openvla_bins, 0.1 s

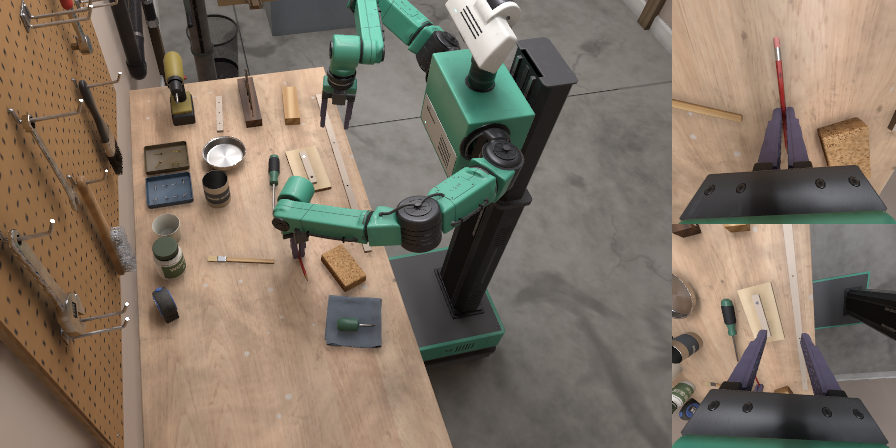R -4 -262 1543, -10 59 80, 99 8 7, 50. L -94 72 1491, -3 60 80, 95 -23 21, 6. Camera 2134, 3 -60 -80

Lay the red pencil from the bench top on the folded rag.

128 128 128 128 128 128 158 128 127 127 128 128 128 0
